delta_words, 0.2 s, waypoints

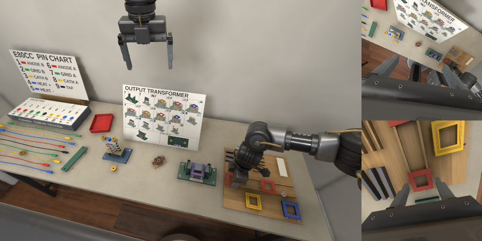R 239 698 283, 0 100 0, -21 0 -98, 65. L -92 240 439, 0 100 0, 100 0 4, 110. Base. Camera 739, 0 74 67, 100 0 0

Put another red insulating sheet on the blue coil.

R down 5 away 1 tipaway 0 L right 0 B500500500
